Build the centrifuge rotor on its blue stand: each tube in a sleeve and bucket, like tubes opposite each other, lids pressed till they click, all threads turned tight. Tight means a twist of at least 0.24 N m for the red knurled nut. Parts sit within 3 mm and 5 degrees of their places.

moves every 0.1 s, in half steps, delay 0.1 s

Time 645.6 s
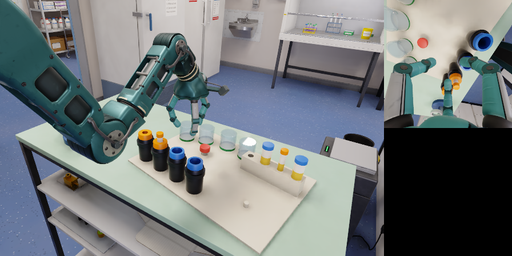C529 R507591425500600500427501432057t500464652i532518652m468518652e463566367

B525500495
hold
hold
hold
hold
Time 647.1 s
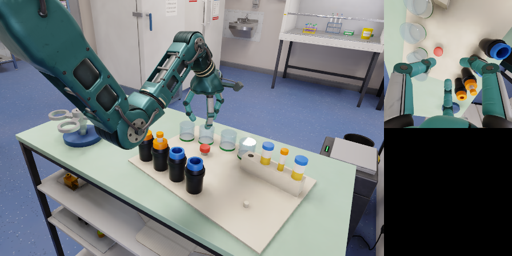C529 R518591429500600502423501437052t500465652i529517652m471517652e470565371

R591502463507522501500t500506499i492496498m507496498
R595504463506524499500t500500501i501500500m499500500
R594506464508524498500t500503499i497498499m504498499
R592504465508524498500t500499501i503502502m498501502
R590504466508522498500
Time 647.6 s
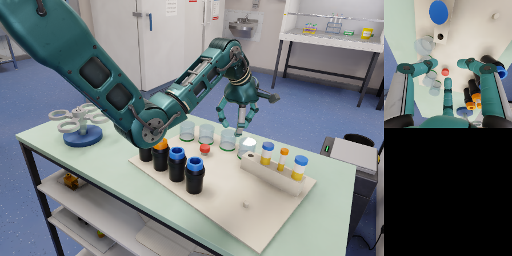C529 R543593420500600509411504455045t500468652i526515651m474515651e481561368

R586504467506522499500i502501501m498501501
R569502473505518497500
R547500482503512496500
R521502492
R504500498
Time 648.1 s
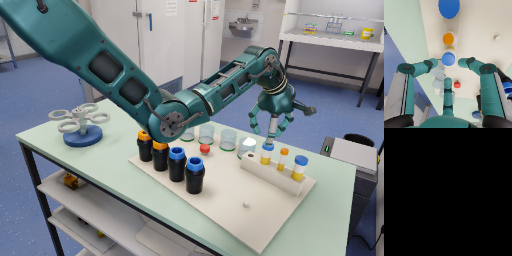C529 R562593413503599513405507470048t500467653i528516653m472516652e490557367

hold
hold
R500500500
hold
hold
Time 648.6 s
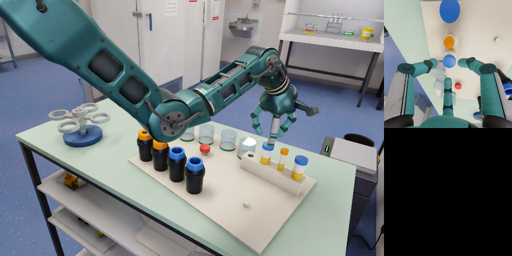C529 R561593413503599513405507470048t500467653i528516653m472516652e489557367

R501500502
hold
hold
hold
R500512500
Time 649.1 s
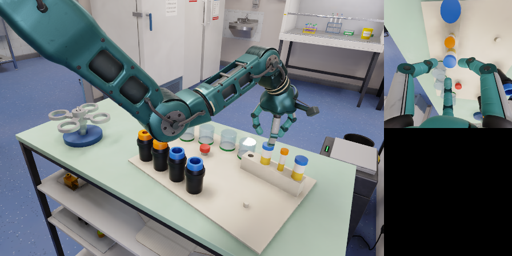C529 R562593413503599513405507470048t500467653i528516653m472516652e489557367

R500522500503502501500
R498534501
R500538500500500500500
R500532500500498500500
R500520500t500503500i497499500m502499500
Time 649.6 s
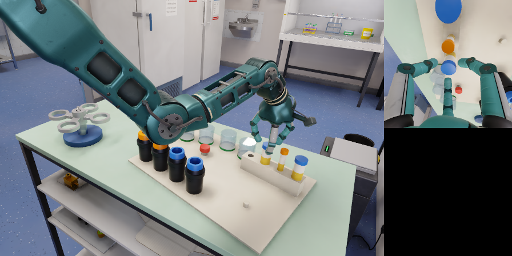C529 R562601413503599514405507470048t500467653i528516653m472516652e488558366

R500512500t500509500i493496500m507496500
Rt500513500i489494500m510494500
Rt500508500i493496500m508496500
Rt500504498i494497498m506497498
Rt500508496i489494495m510494495
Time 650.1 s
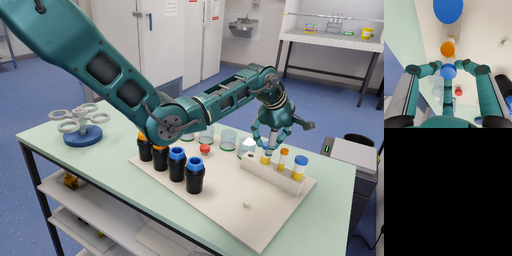C529 R562603413503599514405507470030t500478653i520512653m480512653e488558365

Rt500512494i484491492m515491492
Rm514492493
hold
Ri486492493
hold
R500490500t500511495i485491492m515491492
R500476500
R500450500
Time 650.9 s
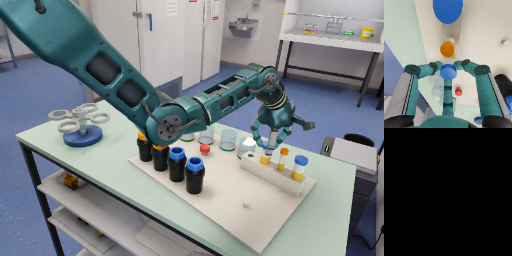C529 R562602413503599514405507470027t500479652i519511652m481511652e488558366

R499424498
R497408499
R492404497
R479412493
R460430486498498501500
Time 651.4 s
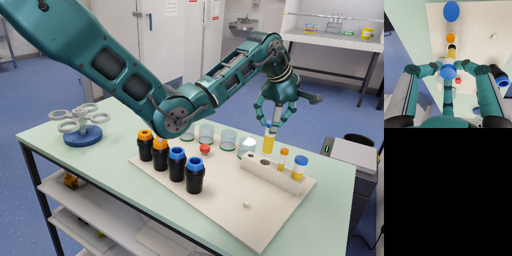C529 R560580413503599515405508470027t500479652i519511652m481511652e492554368

R437450479498496501500
R418470473499494503500
R407488469499494503500
R402502467499492503500
R402510467499492503500
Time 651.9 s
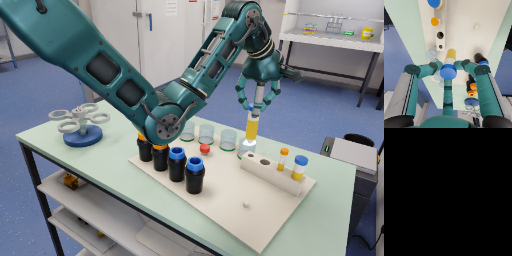C529 R540570406503599514406507466027t500479652i519511652m481511652e482562365

R402514467499494503500
R404516466500494504500
R404516466500492504500
R418514473499494503500
R439510480499496503500
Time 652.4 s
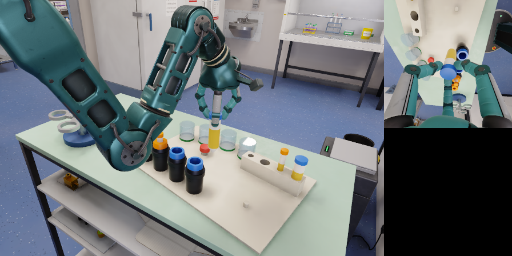C529 R514573397501599515409507460027t500479652i519511652m481511652e466571357

R463506489
hold
hold
hold
R499500498
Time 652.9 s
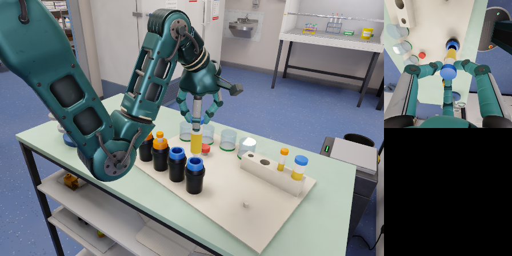C529 R508574395499599515409505459027t500479652i519511652m481511652e463573355

R499506498
R498514501i485490492
R498520501503500501500
R500522500
R502526499500500500500
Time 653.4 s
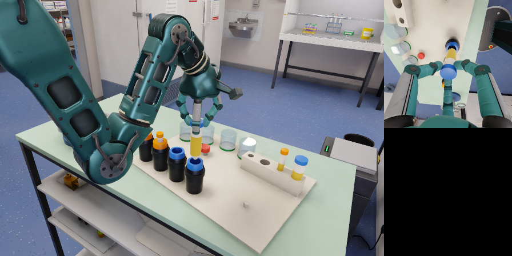C529 R508578395499599515409505459027t500479652i519511652m481511652e460574352

R500532500
R500542500
R500556500i485490492m514490493
R500564500i485490492m514490493
R497568499i485490492m514490493
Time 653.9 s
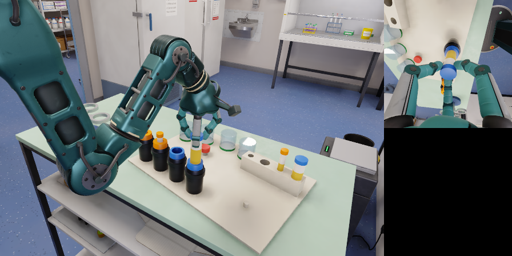C529 R508590395499599515409505459027t500479652i519511652m481511652e453576346

R499556498i485490492m514490493
R500538500i485490492m514490493
R500522500t500505498i492495496m508495496
R500510500500498500500t500499500i499500500m501500500
Ri501501500m499500500
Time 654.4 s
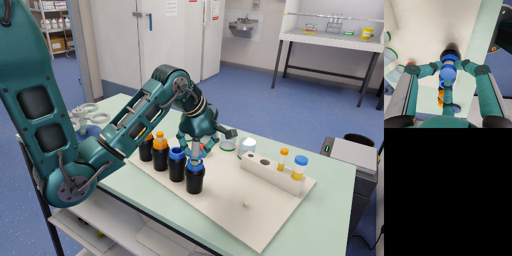C529 R508601395499599515409505459028t500478652i519511652m480511652e448577342

R500502500500498500500t500499500i502501501m499501500
Rt500499500i502501501m499501500
Rt500498500i503502501m498501500
Rt500492500i509505501m493504500
Rt500492500i511506501m494503500
